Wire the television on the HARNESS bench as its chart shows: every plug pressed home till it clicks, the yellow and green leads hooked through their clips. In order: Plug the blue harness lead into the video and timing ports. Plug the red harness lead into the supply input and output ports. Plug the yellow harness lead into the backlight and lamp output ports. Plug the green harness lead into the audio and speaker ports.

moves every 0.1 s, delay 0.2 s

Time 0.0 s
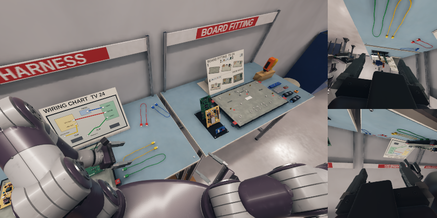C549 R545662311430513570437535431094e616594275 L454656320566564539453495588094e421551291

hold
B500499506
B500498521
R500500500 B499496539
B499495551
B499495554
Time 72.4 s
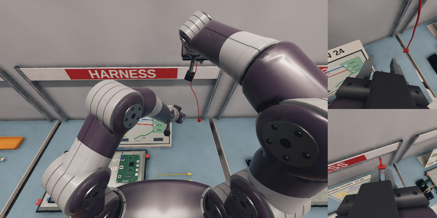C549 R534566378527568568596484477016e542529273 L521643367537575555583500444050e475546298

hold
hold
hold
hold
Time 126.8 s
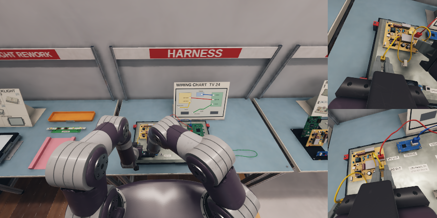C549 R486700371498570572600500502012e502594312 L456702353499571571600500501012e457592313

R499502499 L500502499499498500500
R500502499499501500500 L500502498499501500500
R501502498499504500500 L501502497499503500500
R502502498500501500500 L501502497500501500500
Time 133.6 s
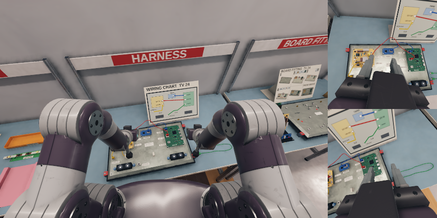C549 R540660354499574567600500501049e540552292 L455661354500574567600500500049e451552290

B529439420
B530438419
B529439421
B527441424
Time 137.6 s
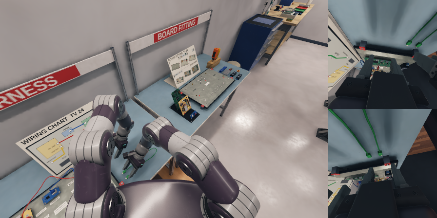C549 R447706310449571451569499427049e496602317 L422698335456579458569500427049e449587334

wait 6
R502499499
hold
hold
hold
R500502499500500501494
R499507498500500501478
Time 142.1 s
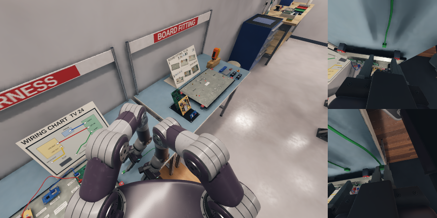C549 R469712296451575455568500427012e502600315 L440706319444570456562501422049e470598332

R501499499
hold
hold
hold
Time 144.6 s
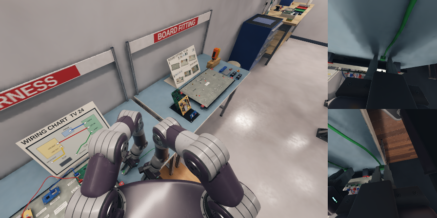C549 R469712296452575455568500427012e503600315 L436720315449571452568499427027e464610334

hold
hold
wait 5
R501493499 L500496499
R501486498501499499500 L501491499
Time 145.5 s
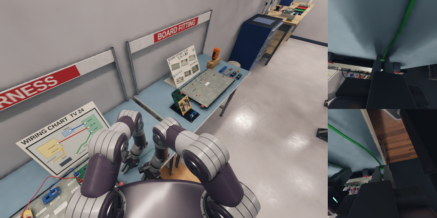C549 R469712296452575455568500427012e503600315 L436720315449572452568500427012e464610334

R504476498505495497500 L503483498504496497500
R510468500510489494500 L506477497509491493500
R524465508516483490500 L511470497515486488500
R538466517521478488500 L516465499519482485500
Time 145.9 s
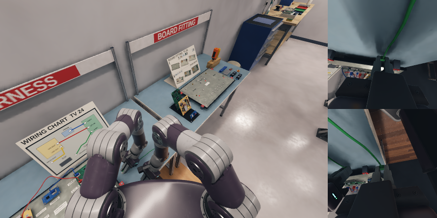C549 R469707296454577456570501429012e503594313 L436716315451573453570500428012e464605333

R547471527523475488500 L520463505522480484500
R549477535523476489500 L522464512522479485500
R547479542524477490500 L521465520523479486500
R543479546524479491500 L518467525523479488500
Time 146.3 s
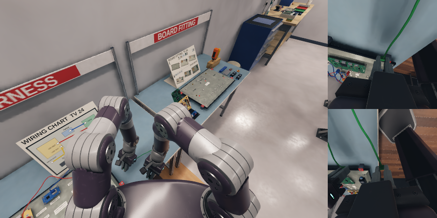C549 R483693303477592470588507453012e507572309 L443703316477591467585502447012e456581328

R538480546524482492500 L514469528523479491500
R536481544523485493500 L511470529523480494500
R533483538521488493500 L509473527522482496500
R530486532519491493500 L509476522520484497500
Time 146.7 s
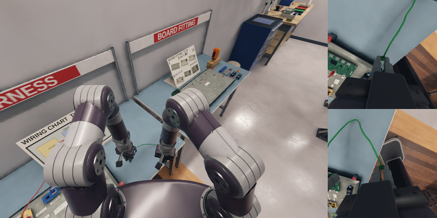C549 R501684322492600497598507484012e515559309 L450689326499600496597500475012e451562318

R523490522514494495500e502496503 L507482515515488499500e508487494
R515493513510496496500e506497499 L506488509510493500500
R508497506505498498500e503499499 L503494504505497500500
R503499501
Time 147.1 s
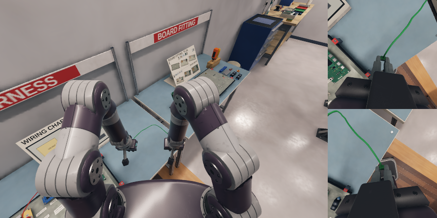C549 R512679335499598522600502499012e519554311 L453679335501597523600500498012e453554313

hold
hold
hold
hold
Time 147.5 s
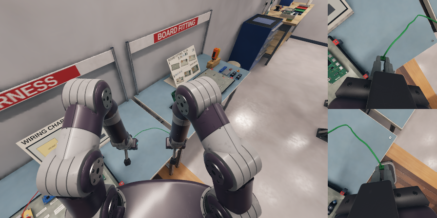C549 R514678337500597526600500501012e519553311 L454678337500596527600500501012e454553312

B496502506
B489505517
B481509529
B474512540
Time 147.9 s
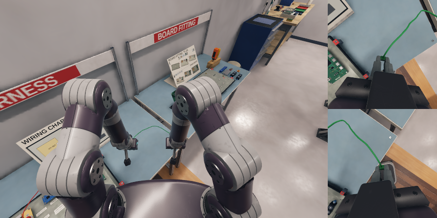C549 R514678337500597526600500501012e519553310 L454678336500596527600500501012e453553311

B467515551
B461516560
B456518567
B453520573
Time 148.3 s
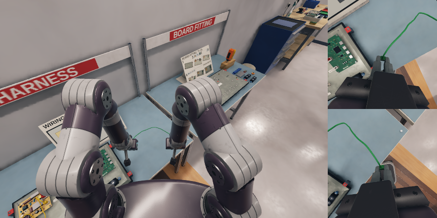C549 R514678336500597526600500501012e519553310 L454678336500596527600500501012e453553311

B449521578
B447521580
B447522580
B448522580
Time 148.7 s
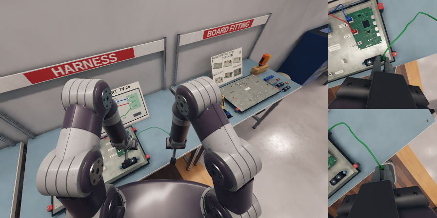C549 R514678336500597526600500501012e519553310 L454678336500596527600500501012e454553311

B450520577
B452519573
B456518567
B462517559
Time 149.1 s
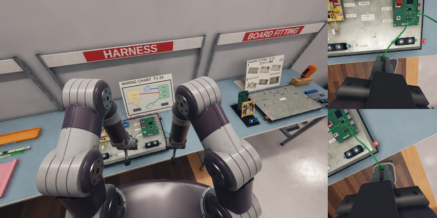C549 R514678337500597526600500501012e520553311 L455678337500596527600500501012e455553312

B468514550
B475511539
B482508528
B490505517
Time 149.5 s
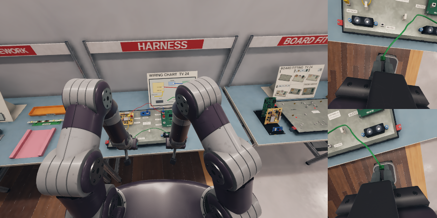C549 R514677338500597526600500501012e520553312 L454678337500596528600500501012e455553313

hold
hold
hold
hold
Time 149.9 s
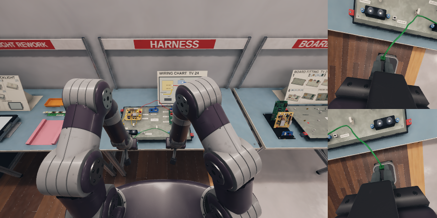C549 R514677338500597526600500501012e520553312 L454678337500596528600500500012e454553313

hold
hold
hold
hold
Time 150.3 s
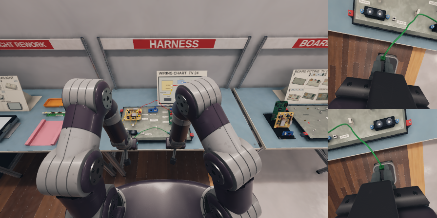C549 R514678337500597526600500501012e519553311 L454678336500596527600500501012e454553311

hold
hold
hold
R501504497501501499500 L501504497
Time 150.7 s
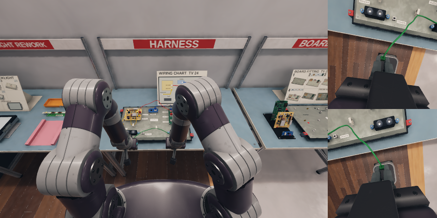C549 R514678337500597526600500501012e519553311 L454678337500596527600500501012e454553312

R502512496501501498500 L502511496
R503522495501503497500 L503522495501500499500
R503531495502504495500 L503530494502499499500
R502535499503505493500 L502534498503499498500
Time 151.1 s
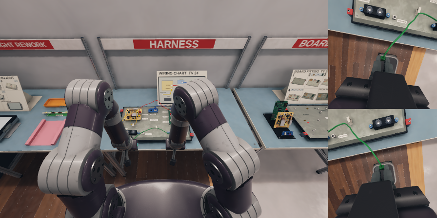C549 R514680337502596526600498500012e518556313 L454680336500596527600500501012e454556314

R501532504504505491500 L501532503503499498500
R501519508503504492500 L500519509503500498500
R500505512502502494500 L500506513502500498500
R500498517501501496500 L501498517502500498500
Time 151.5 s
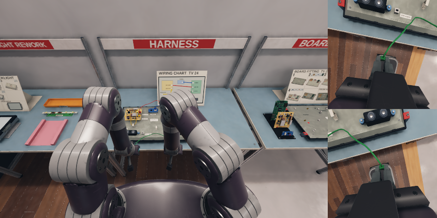C549 R515694336513595529599489493012e508570318 L455694335502595530600498502012e454569322

R501497520501500496500 L501497520502500498500
R501497522501499496500 L500497522502500498500
R501497522500499496500 L500496522502501498500
R500494522500498496500 L500494522503501498500
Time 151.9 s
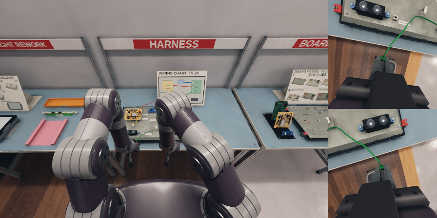C549 R515695344520593530598482491012e506572321 L455695343505594533600495501012e453571324

R500492521500498497500 L500492521502501497500
R500490521500497498500 L500490522502501497500
R500489523500497498500 L500489523502501497500
R501488524499497498500 L500489524502501497500
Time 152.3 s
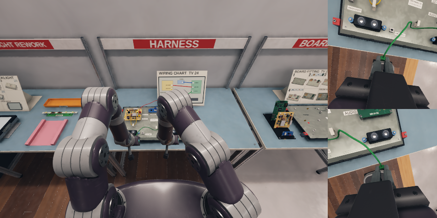C549 R515693353524592531597476493012e508572323 L455693352508593535600491500012e450570325

R501488524499497498500 L500488525502501497500
R500488525500496498500 L500488525503500497500
R500488525502496498500 L500488525504500496500
R500488527503497498500 L500488527504501496500
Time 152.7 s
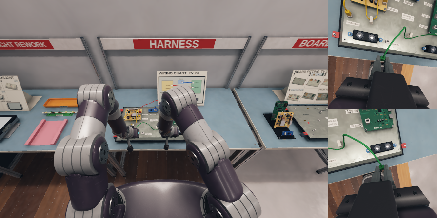C549 R515689363526592531596474498012e511570325 L455689363513592537599487498012e448568326

R500488529503498498500 L500488529504501496500
R500489530504498498500 L501489530505500496500
R500489531505498499500 L501489531506499496500
R500489532506498499500 L500489532506499497500
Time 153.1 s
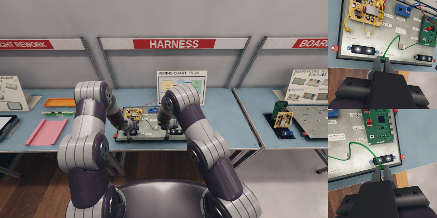C549 R515684375527590534596471502012e513571326 L455685375519589541598481497012e446567328

R500489534507499499500 L499489533506499497500
R500490534507500499500 L499489534506499497500
R499490534507500500500 L500489534505499498500
R499490534508500501500 L500490534505498499500
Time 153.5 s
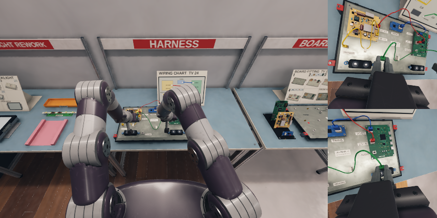C549 R515680389528587541595469501012e515573329 L455681388523585548597476496012e445569330

R499490533508500501500 L500491532505498500500
R499493528508500502500 L501493524506498500500
R500497521509500503500 L503497513506498501500
R501503510509500503500 L505504496506497502500
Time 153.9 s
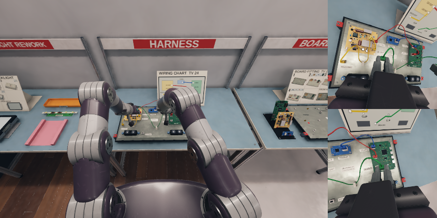C549 R515677404528582549595469498012e516578331 L455677403523581554597474497012e445572333

R500508500508500504500 L506510481506497503500
R499511493508499505500 L506514471506498504500
R499513490508498505500 L506516467505498505500
R500514489507497506500 L507517465505498505500
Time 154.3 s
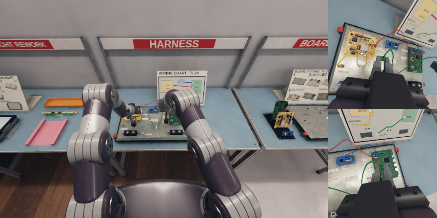C549 R514678409525577558596474494012e517581332 L456679403519576562597477498012e447574332

R500514489506497507500 L507517466505498506500
R500514490505497508500 L506517466505498507500
R499514490505497509500 L506517467504498508500
R499515491504497509500 L506518470503499508500
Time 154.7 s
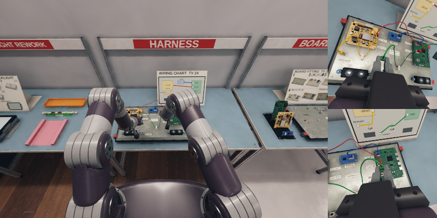C549 R514684406516573566598482495012e517582333 L458686389512573568599484499012e451577331

R499516492503496509500 L505519475503499508500
R500516495501497508500 L503518484502499506500
R500515497500498506500 L502516491500500505500
R500511498 L501511496
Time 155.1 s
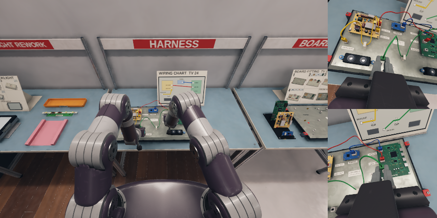C549 R513691402505570571600494499012e519586335 L460694377503570572600496501012e458584331

R500507499 L500508498
R500505498 L500505499
R500504498 L500504499
R501502499 L500502499
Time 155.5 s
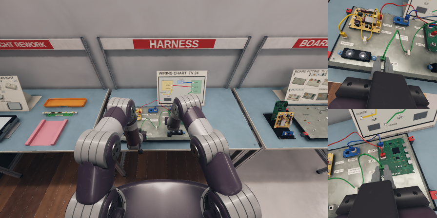C549 R513696401500571571600500501012e520590336 L460699375500570572600500501012e460590332

R501501500 L500501499
hold
R500499499
hold
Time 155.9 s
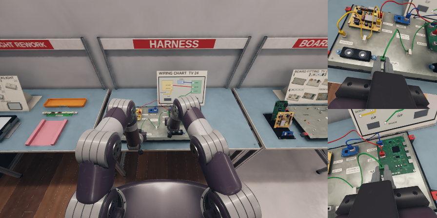C549 R513698401500571571600500501012e521592337 L460701375500570572600500501012e460591332

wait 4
R502503500 L501503501
R503507501 L502507502
R503509502501499500500 L503508503501500500500
R503508502 L503507503
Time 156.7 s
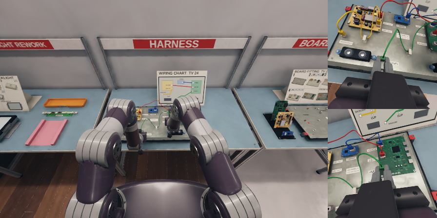C549 R513699402500571571600500501012e521593337 L460702376500570572600500501012e461592332

R502506501 L502505501
R501504500 L501503500
R500502500500498501500 L500502500500498499500
R499502499 L499502500
